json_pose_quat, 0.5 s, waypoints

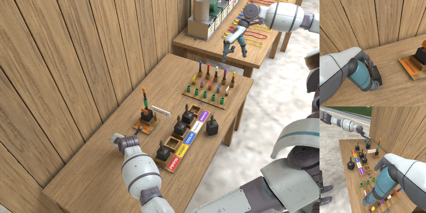R 548 -461 291, -26 22 -94, 65 76 0, 74, tips 22 -6 153, 21 122 155, 8 54 93. L 824 230 61, 4 -34 -94, -99 -13 0, 47, tips 21 -22 154, 30 -90 155, 6 -90 155. Base. Camera 150 735 1242, 42 -52 -74, -82 -57 -7
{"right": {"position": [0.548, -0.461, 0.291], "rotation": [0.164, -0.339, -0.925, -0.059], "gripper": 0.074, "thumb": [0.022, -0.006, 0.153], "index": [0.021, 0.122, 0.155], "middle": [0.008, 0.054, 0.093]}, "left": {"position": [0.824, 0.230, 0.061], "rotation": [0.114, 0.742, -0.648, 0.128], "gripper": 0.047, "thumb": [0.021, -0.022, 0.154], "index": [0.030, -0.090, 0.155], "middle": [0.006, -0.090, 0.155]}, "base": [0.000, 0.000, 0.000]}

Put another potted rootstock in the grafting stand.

{"right": {"position": [0.547, -0.461, 0.291], "index": [0.022, 0.123, 0.155]}, "left": {"position": [0.820, 0.227, 0.088], "rotation": [0.115, 0.739, -0.651, 0.128], "gripper": 0.030, "thumb": [0.023, -0.047, 0.148], "index": [0.030, -0.072, 0.151], "middle": [0.006, -0.079, 0.152]}}
